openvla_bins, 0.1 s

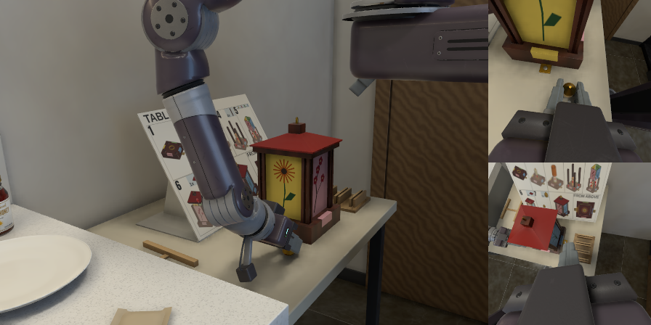R 261 -171 955, -62 70 36, 25 -26 93, 0. L 85 156 802, 49 42 76, 80 13 -59, 25. Base. Camera 387, -3 -97 -26

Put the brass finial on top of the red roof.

128 128 128 128 128 128 0 127 120 127 128 126 127 45 128 128 128
